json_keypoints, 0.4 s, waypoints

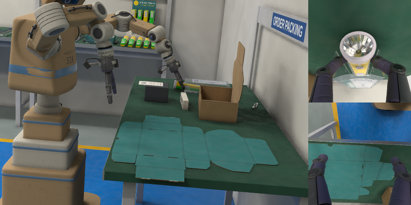R 331 -374 911, 20 0 -98, 0 100 0, 126, tips 0 -74 146, 0 74 147. L 632 349 805, 53 -1 -85, 2 100 0, 30, tips 0 23 145, 0 -24 146. Base. Camera 492 -2064 1347, 0 97 -26, 100 2 8
{"right": {"points": [306.2, -374.0, 1028.8, 330.5, -447.0, 911.3, 330.7, -300.9, 911.4], "thumb": [0.0, -74.4, 146.1], "index": [0.0, 73.7, 146.7]}, "left": {"points": [568.6, 350.0, 906.7, 632.1, 373.9, 804.5, 631.2, 323.5, 804.6], "thumb": [0.0, 23.2, 145.4], "index": [0.0, -23.9, 146.2]}, "base": [0.0, 0.0, 0.000]}

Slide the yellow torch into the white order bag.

{"right": {"points": [305.9, -374.0, 1028.9, 330.5, -446.5, 911.0, 330.4, -300.4, 911.8]}, "left": {"points": [571.6, 350.5, 904.9, 635.1, 367.4, 802.8, 634.5, 331.6, 802.8], "thumb": [0.0, 0.9, 136.1], "index": [0.0, 8.5, 131.5]}}
